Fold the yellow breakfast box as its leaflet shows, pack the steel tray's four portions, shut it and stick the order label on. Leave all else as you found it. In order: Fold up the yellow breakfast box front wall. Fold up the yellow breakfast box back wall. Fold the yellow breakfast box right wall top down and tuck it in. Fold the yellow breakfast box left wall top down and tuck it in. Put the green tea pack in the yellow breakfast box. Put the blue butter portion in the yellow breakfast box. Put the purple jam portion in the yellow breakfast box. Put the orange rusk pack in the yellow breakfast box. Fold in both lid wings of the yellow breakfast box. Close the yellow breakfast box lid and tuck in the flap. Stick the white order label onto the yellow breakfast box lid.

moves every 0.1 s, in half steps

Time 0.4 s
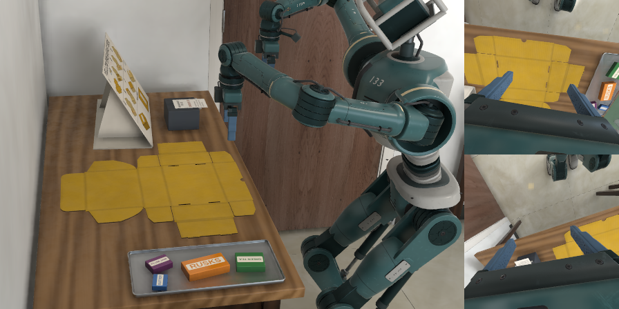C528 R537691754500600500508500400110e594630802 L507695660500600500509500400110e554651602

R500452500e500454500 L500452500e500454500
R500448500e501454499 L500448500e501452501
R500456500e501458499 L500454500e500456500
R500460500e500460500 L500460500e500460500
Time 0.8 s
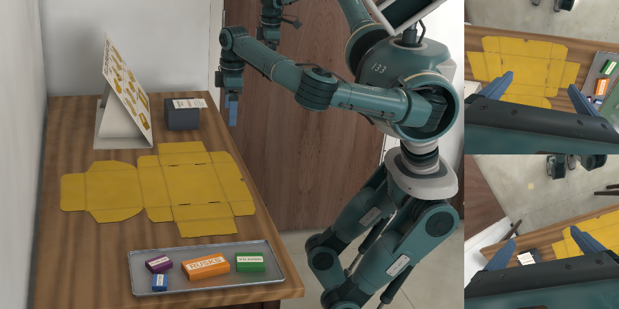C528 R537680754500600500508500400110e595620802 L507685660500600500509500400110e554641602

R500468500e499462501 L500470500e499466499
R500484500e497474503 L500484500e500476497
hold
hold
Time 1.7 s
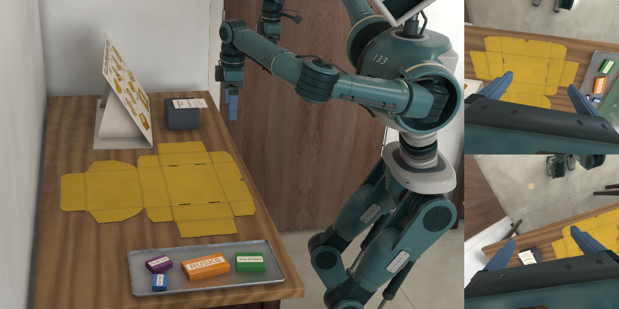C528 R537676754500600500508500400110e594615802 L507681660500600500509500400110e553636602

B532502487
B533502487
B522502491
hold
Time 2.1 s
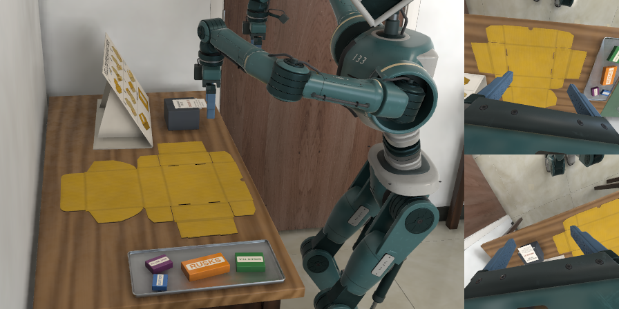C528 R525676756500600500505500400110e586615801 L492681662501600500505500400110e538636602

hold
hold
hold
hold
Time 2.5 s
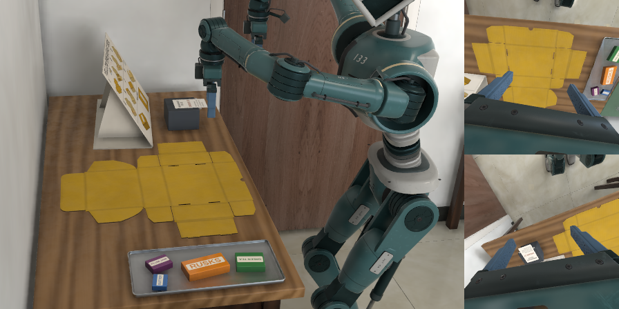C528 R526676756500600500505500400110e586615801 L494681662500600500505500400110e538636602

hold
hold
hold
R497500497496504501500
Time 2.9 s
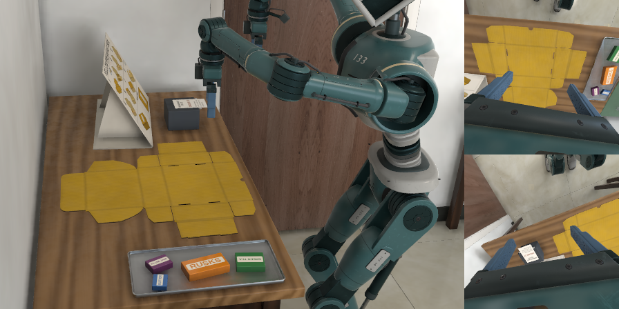C528 R526676755500600500505500400110e586615801 L494681662500600500505500400110e538636602

R496500493489512503500
R494500489480520503500e513514510
R489500483470526504500e518516513
R481496476462534505500e521524518
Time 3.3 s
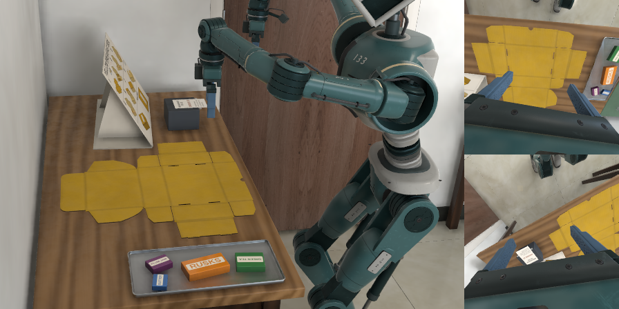C528 R525676753496599486491486401110e588618803 L493681662500600500505500400110e538636602

R476490473453542505500e523536522
R469484469446548503500e526546525
R459474468436554502500e526552525
R449464469426560498500e527562527
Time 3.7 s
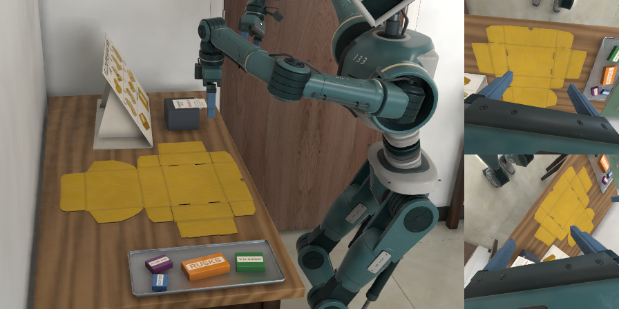C528 R518672747483586451460449424110e594627809 L493681662500600500505500400110e538636602

R440452475418564492500e523572525
R431442485409566487500e516580521
R421436495402566480500e504584516
R414436508394564471500e494592511
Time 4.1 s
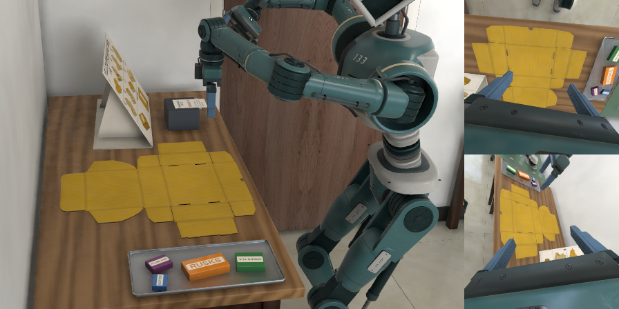C528 R503660743457544421432427497110e597643813 L494681662500600500505500400110e538636602

R407442520387560464500e484598504
R400452530382554457500e473596496
R396472535379546449500e456598485
R391496528378538442500e445590476
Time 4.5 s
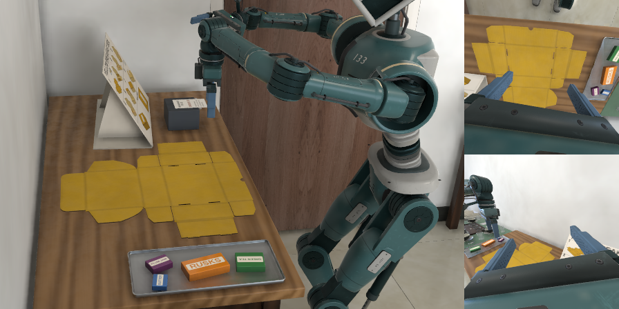C528 R482650749431494428430485569110e591664812 L493681662500600500505500400110e538636602

R388524511378532433500
R392548484382524429500
R399570451388518423500
R412588416398512419500
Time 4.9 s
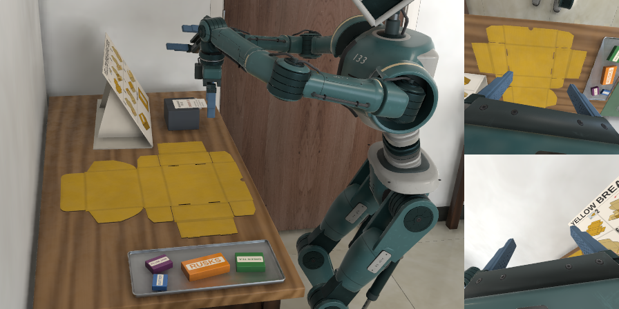C528 R459660745412485455461577551110e574679803 L493681662500600500505500400110e538636602

R430598383407508414500
R452600369419510412500e406514427
R471594379427516411500e413494431
R485584415437524416500e430482443
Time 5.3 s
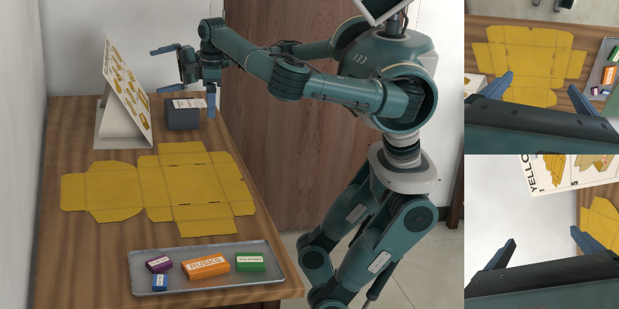C528 R447680719409519462523597492110e554683787 L493681662500600500505500400110e538636602

R497574455443534421500e447476457
R504560484450542428500e462474468
R508550500454546435500e470476473
R513544507460548441500e474476478
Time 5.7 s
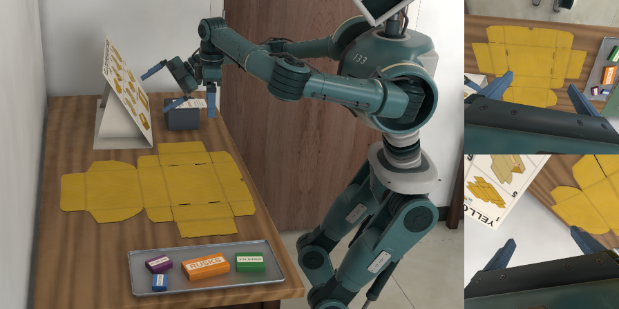C528 R448694713420554473559561447110e545678779 L493680662500600500505500400110e538635602

R518538510466548447500e477478480
R523530508470546451500e479480479
R527524507476544456500e481480482
R528518505481542462500e484480485
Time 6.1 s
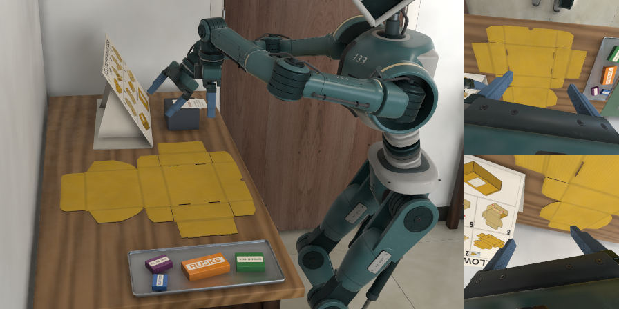C528 R452701714437576483551523417110e540674775 L493681662500600500505500400110e538636602

R527512504484538468500e486480486
R525508503487532470500e489486486
R523506503491528475500e490486487
R520504503494524480500e493490490
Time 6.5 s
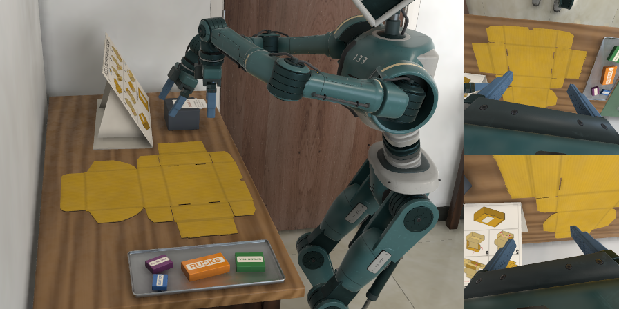C528 R458703715452587489531505405110e538670772 L493681662500600500505500400110e538636602

R516504501496518484500e496488496
R511502503497512489500e496492496
R504500501499506496500
R503500500499502499500
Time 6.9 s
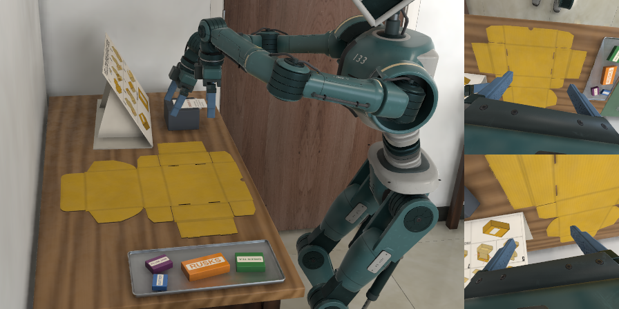C528 R460704716458590491521500402110e537669771 L493681662500600500505500400110e538636602

hold
hold
hold
R496508501500500500460 L496512490500500503460
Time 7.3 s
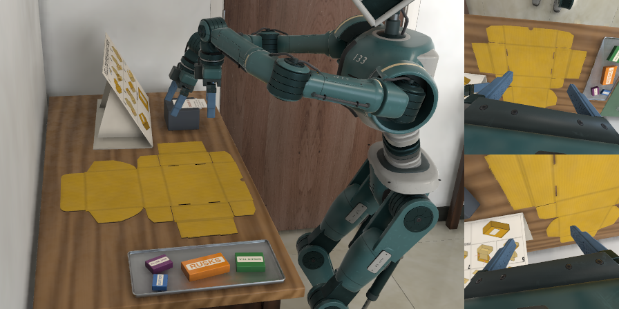C528 R461704716459591491521500402110e537669771 L493681662500600500505500400110e538636602

R492516503500500500460 L489526477500498506460
R490522504500500500460 L480542463499496510460
R487526507500500500460 L474554455497496511460
R485534510500500500460 L471562446499496513460
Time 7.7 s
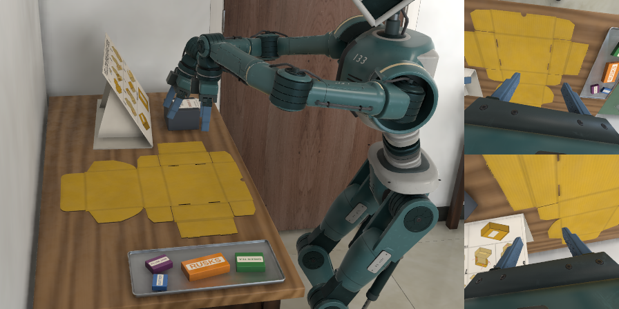C528 R458708717459591491521500402080e537670771 L490689655494600499507499400083e539639596

R482540510500500500460 L468568441499494516460
R479544510500500500460 L467570437497494517460
R477546511500500500460 L467572439497494517460
R476550513500500500460 L466572438497494517460
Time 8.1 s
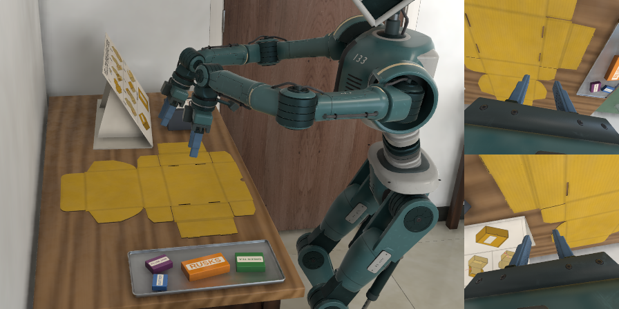C528 R453719719459591491521500402039e537674769 L482706640480598497512499401043e542647587

R475550512500500500460 L466570438499494516460
R477546509500500500465 L467570437499494516462
R479542510 L467570437497494517500
R479538507 L468568441497494517500
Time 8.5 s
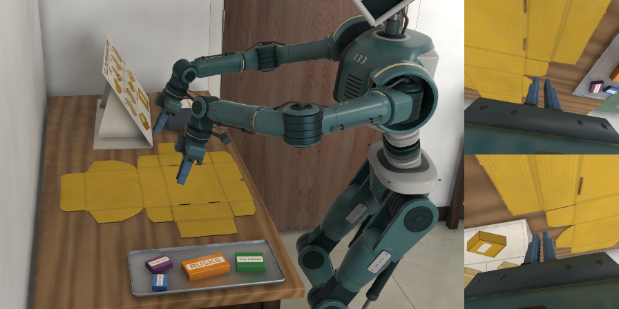C528 R449728721459591491521500402008e536677764 L475720628471595494516499401011e546654581

R480534506 L470564442499494516500
R484526504 L474558446497496514500
R490518504 L476548456499496513500
R492512503 L483536469499496510500
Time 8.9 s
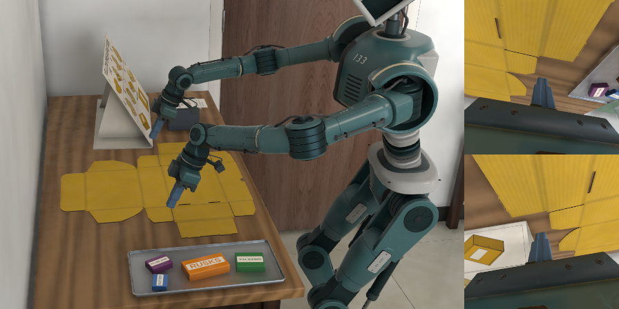C528 R445734722459591491521500402000e536679760 L469732617461592492520500402000e548661577

R492510503 L490522479
R496506501 L496510490
hold
hold
hold
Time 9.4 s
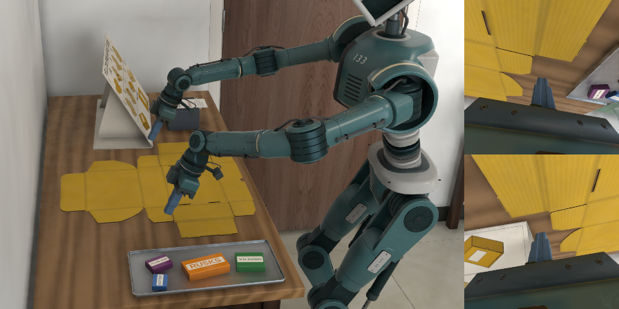C528 R444735723459591491521500402000e535680759 L468735614459591491521500402000e549662577

hold
R499514499 L499512501
R496528499 L499528501
R496540499 L499540501
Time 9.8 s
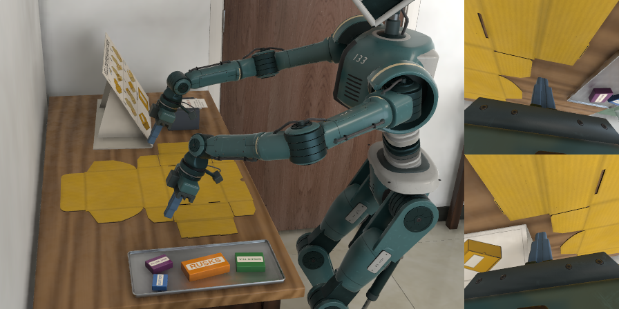C528 R444739723459591491521500402000e535681758 L468739614459591491521500402000e548664578

R497542500 L497542500
R500534500 L500534500
R500524500 L500524500
R501518501 L500518500
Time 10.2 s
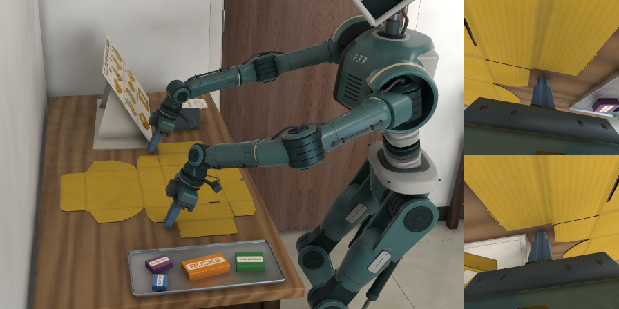C528 R444746723459591491521500402000e536683755 L468746615459591491521500402000e548667580

R501516499 L501516499
hold
hold
R514506503e504498521 L517504503
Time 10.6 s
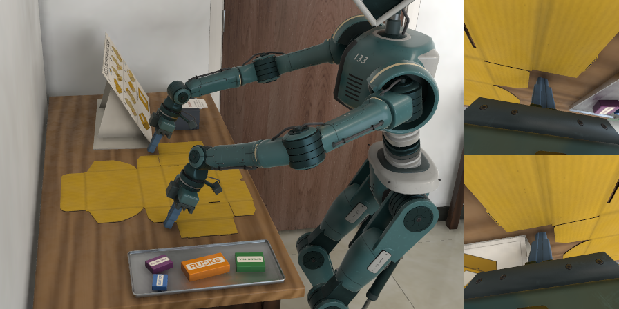C528 R444746723458590491521500402000e536684754 L468746615458590491521500402000e548668580

R531500505 L534500508
R557500511 L558500512
R574498516 L574500516
R579498516 L576500516e524490467
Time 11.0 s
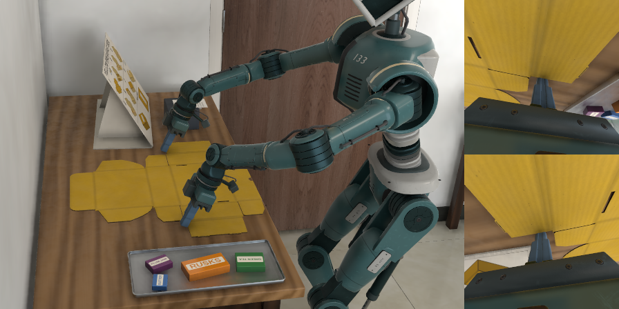C528 R456746725458590491521500402000e541685768 L480746617459591491521500402000e551667574

R575500515 L572500515e520492474
R560502514 L557500511e515496482
R540500508 L538502507e513496484
R518500504 L520502503
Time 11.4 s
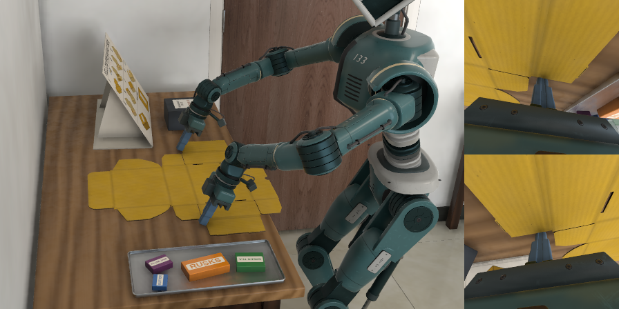C528 R467746727458591491521500402000e548686779 L491746620459591491521500402000e555666570

hold
hold
hold
R497480497500500500540 L496482501
R497462494501498501540 L492464503503498500500
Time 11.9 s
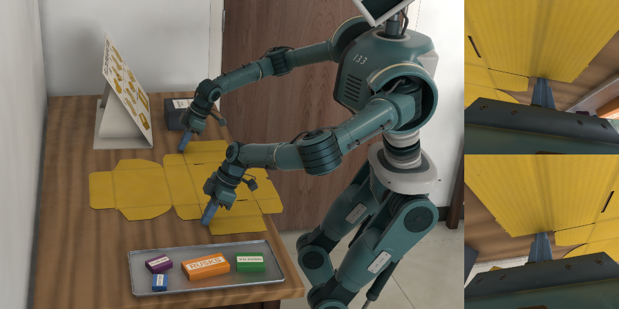C528 R468744727459591491521500402003e548685779 L491745620459591491521500402000e555665569

R520452483507482504540 L494456517511484494500
R549456467511464506540e509476525 L500460534521468484500
R577472456516450510540 L503474551531458480500
R596488448517440511535 L508494561537450477500
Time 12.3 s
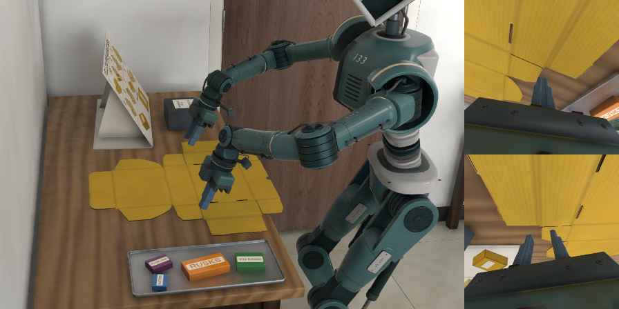C528 R477735721457589488543509410039e550681784 L491737626469595497541511409000e553662571

R603498444520436511500 L512504565537448474500
R604498443520434511500 L510502566537448474500
R606500444520436511500 L510502564537448477500
R604500445520436511500e504496507 L509502565537448477500
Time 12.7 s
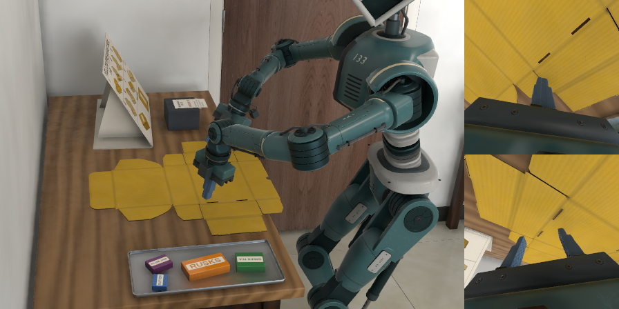C528 R500735709456588480578526443065e554681789 L493737641484598515575522438000e550667576

R604498445518434513500e499496499 L508500566538448476500
R604496445518434513500e493500493 L508500566538448476500
R606498444518436510500e486506483 L508500566537446477500
R600502447518440510500e480510472 L505498566537448477500
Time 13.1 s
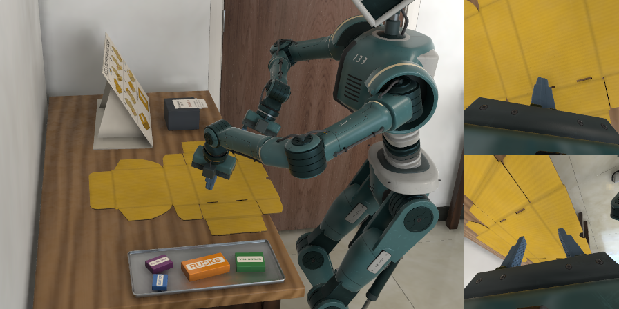C528 R523735697460587472591539491065e553681787 L495737655491592537596518478000e549673579

R577522458514452508500 L505498566538448476500
R551544471510466507500 L505502561537450477500
R520558483506482503500 L503520548528462483500
R491556492 L502536530518476490500
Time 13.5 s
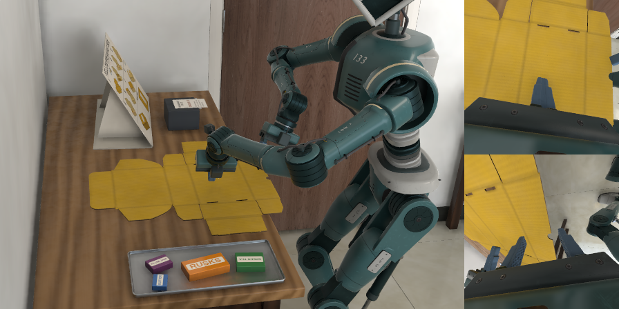C528 R535743690463588469588544519065e551686782 L496739668489582556599503516000e551680581

R467532493 L500538514508488494500
R458500492 L500530503
R463464492500500497500 L500524497
R472440495501500493500 L501522496
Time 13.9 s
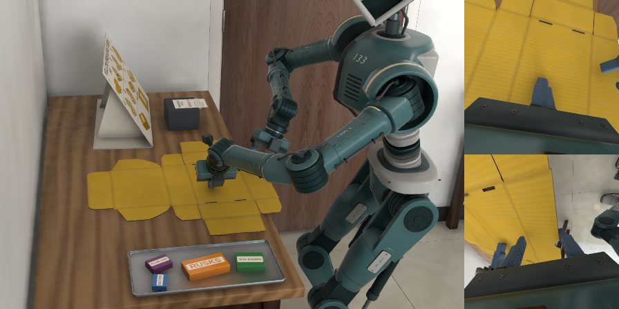C528 R528745689463588470588543519065e549685780 L495745670488580559598499521000e552684583

R467434493503500489500 L503524497
R456440490503500483500 L506532497
R443452489504500479500 L506534497
R435468486505500477500
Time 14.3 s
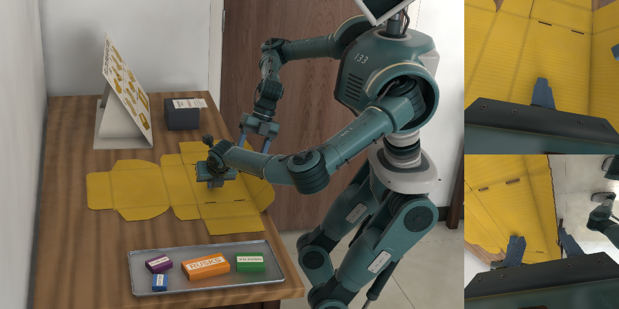C528 R520732687476593472593531521066e543677777 L495745669486579560598501521000e552685583

R428484485504502476500
R426500486504502479500
R431514488503500483500
R436528488503500489500e481500462
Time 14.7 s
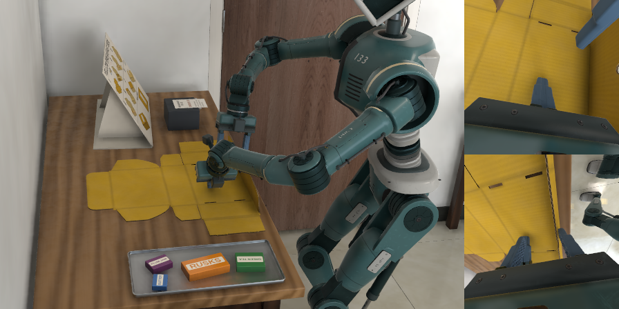C528 R507730684491596475597514521065e537674768 L495745669486578560598501521000e552685583

R449540492501502493500
R463546495501500496500
R477546497
R486544500
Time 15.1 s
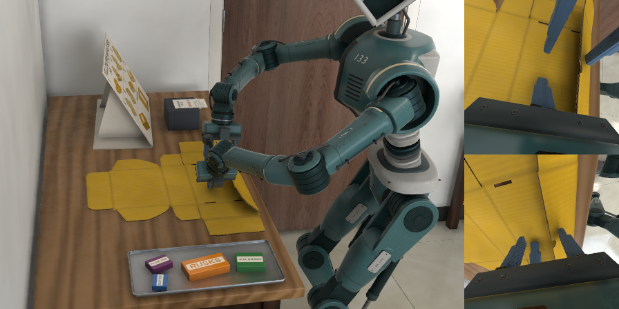C528 R499736683495597476597510521065e535676762 L495745669486578560598501521000e552685583

R490548501
R493554501
R494552503
R497550503500502503500
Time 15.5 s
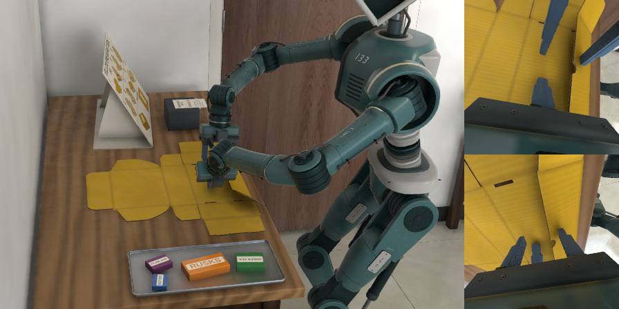C528 R498738682496597476597509522065e535677761 L495745669486578560598501521000e552685583

hold
hold
hold
hold
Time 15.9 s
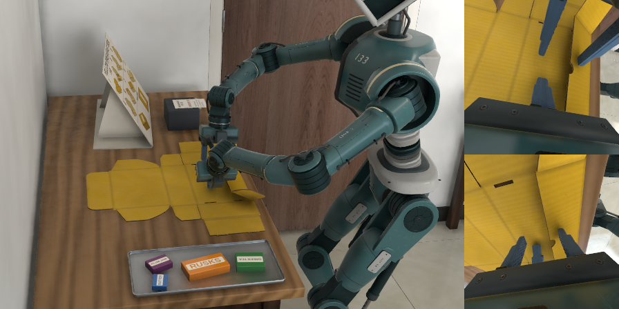C528 R497739682496597476597509521064e535677761 L495745669486578560598501521000e552685583

hold
R510520504
R518500507501500499500
R526476508
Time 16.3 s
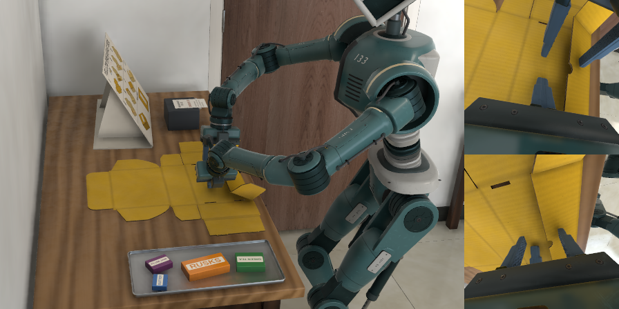C528 R499739683496597476597509521065e535677762 L495745669486578561598501521000e552685583

R533458510500500497500
R547452518501502496500
R560454531501502493500
R561456555503500491500e525472563
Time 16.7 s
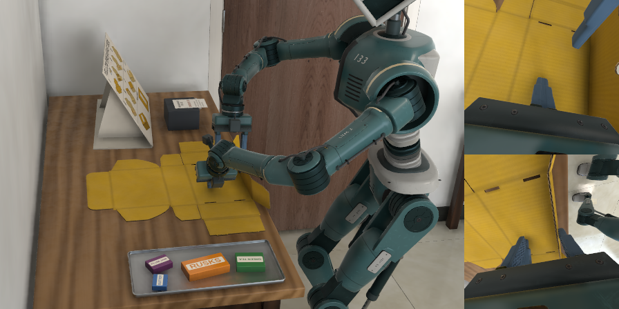C528 R509729686499597477598506521065e537674769 L495745669486578561598501521000e552685583

R559460577503500491500e537470579
R556476589500500497500e553478586
R560494593499500504500
R560504593497500509500
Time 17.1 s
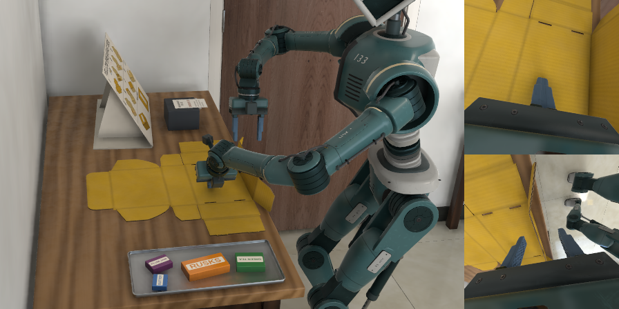C528 R522723704500597477598505521065e548669788 L495745669486578560598501521000e552685583

R560506590497500511500
R553504580499500510500
R546504568500500508500
R531504548500500506500
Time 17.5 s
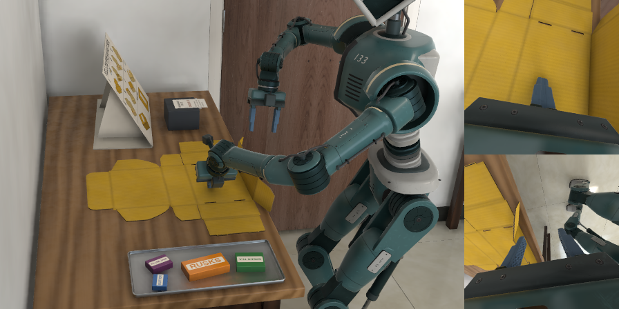C528 R534724722491597475597514520065e568665804 L495745669486578560598501521000e552685583

R519504530500500503500
R506504514
hold
hold
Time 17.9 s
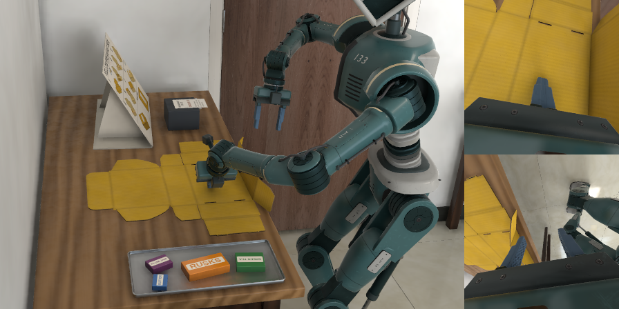C528 R537724726490596475597516520065e574663807 L495745669486578560598501521000e552685583

hold
hold
R496502501
R493504501
hold
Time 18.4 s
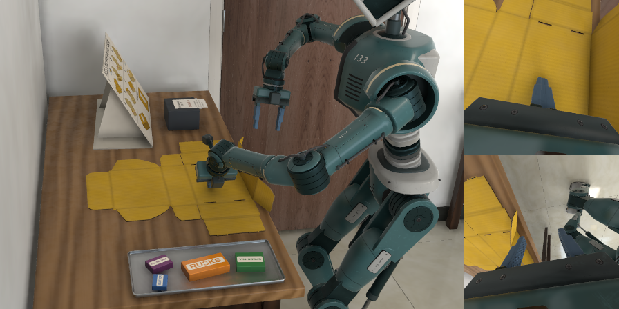C528 R536724726490596475597515520065e574664807 L495745669486578560598501521000e552685583

hold
hold
R494520506499498504480
R492542511497498509500
R490570513496500510500
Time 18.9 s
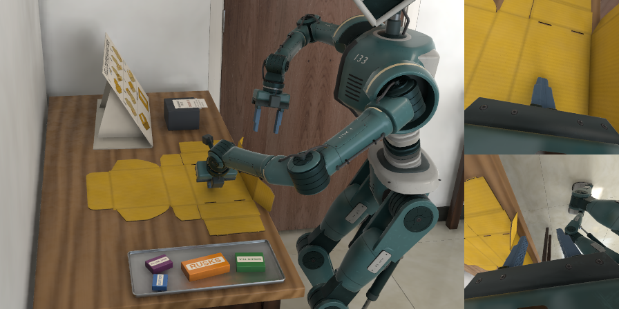C528 R536727727488596475596518521059e576664808 L495745669486578561598501521000e552685583

R483584511497500511500
R462568505499500510500
R436540496
R421518489499500501500e453512476
